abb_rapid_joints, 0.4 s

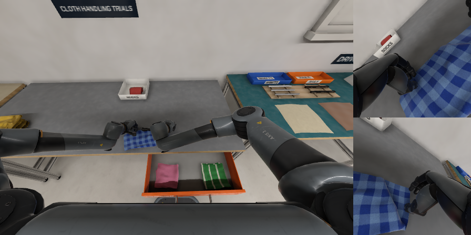R joints 66 19 -101 91 29 -81 124, 513 58 837, 2 -1 -100, 95 -32 2, 38, tips 17 19 123, 26 74 124, 6 74 124, -15 75 121. L joints 56 73 -107 104 1 -31 107, 526 276 816, 0 0 -100, -100 5 0, 11, tips 17 -34 122, 25 -61 124, 6 -62 124, -14 -60 121. Torso joints 736. Base. Head 0 52. Camera 124 -1 1484, 62 0 -79, 0 -100 0
T_ROB_R: MoveAbsJ [65.8,19.5,-100.9,91.3,29.1,-81.4,124.2], vmax, fine, tool0;
T_ROB_R: g_MoveTo 38.1;
T_ROB_R: Set_thumb [17.0,19.4,123.4];
T_ROB_R: Set_index [26.0,73.6,124.4];
T_ROB_R: Set_middle [5.6,74.5,124.3];
T_ROB_R: Set_ring [-15.1,74.6,121.2];
T_ROB_L: MoveAbsJ [55.6,73.3,-107.0,103.6,0.9,-30.9,107.4], vmax, fine, tool0;
T_ROB_L: g_MoveTo 11.4;
T_ROB_L: Set_thumb [16.8,-33.7,122.4];
T_ROB_L: Set_index [24.8,-61.0,123.6];
T_ROB_L: Set_middle [5.6,-62.1,123.9];
T_ROB_L: Set_ring [-13.7,-59.8,121.3];
Set_torso [736.3];
Set_base [0.0,0.0,0.0];
Set_head [-0.1,52.0];

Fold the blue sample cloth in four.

T_ROB_R: MoveAbsJ [65.8,19.4,-100.9,91.0,29.2,-81.2,124.1], vmax, fine, tool0;
T_ROB_R: g_MoveTo 38.5;
T_ROB_R: Set_thumb [17.0,18.9,123.4];
T_ROB_R: Set_index [25.9,73.7,124.4];
T_ROB_R: Set_middle [5.6,74.7,124.3];
T_ROB_R: Set_ring [-15.4,74.5,121.3];
T_ROB_L: MoveAbsJ [54.9,73.5,-106.9,103.8,0.4,-31.0,107.6], vmax, fine, tool0;
T_ROB_L: g_MoveTo 43.6;
T_ROB_L: Set_thumb [16.9,-15.6,123.8];
T_ROB_L: Set_index [26.2,-76.0,124.8];
T_ROB_L: Set_middle [5.6,-75.6,124.9];
T_ROB_L: Set_ring [-15.1,-73.1,121.0];
Set_head [0.0,52.0];
